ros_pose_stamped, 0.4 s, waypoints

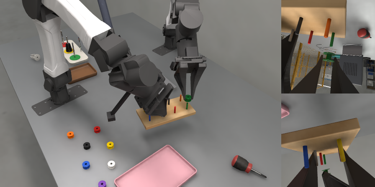R 421 -152 108, 27 73 -62, -93 35 1, 44. L 466 -86 150, 60 -48 -64, 63 77 2, 19. Camera 790 -563 616, -57 52 -63, 67 74 0
right_pose: {position: {x: 0.4209, y: -0.1524, z: 0.1079}, orientation: {x: -0.510, y: 0.742, z: 0.250, w: 0.357}}
right_gripper: {position: 0.0439}
left_pose: {position: {x: 0.4663, y: -0.0856, z: 0.1501}, orientation: {x: 0.310, y: 0.851, z: -0.134, w: 0.403}}
left_gripper: {position: 0.0192}

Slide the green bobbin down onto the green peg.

right_pose: {position: {x: 0.4208, y: -0.1524, z: 0.1078}, orientation: {x: -0.510, y: 0.742, z: 0.250, w: 0.357}}
right_gripper: {position: 0.0339}
left_pose: {position: {x: 0.4661, y: -0.0849, z: 0.1480}, orientation: {x: 0.314, y: 0.851, z: -0.131, w: 0.400}}
left_gripper: {position: 0.0092}
